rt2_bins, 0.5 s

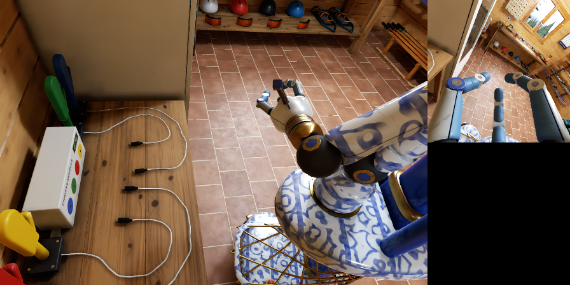R 312 -101 1181, 13 -95 -28, -98 -17 11, 29, tips 0 -26 147, 18 11 147, -18 11 147. Base. Camera 486 431 1608, -5 -63 -77, -99 -8 13

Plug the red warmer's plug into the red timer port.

0 128 128 128 128 128 128 229 128 131 126 123 125 125 133 125 125 128 128 128
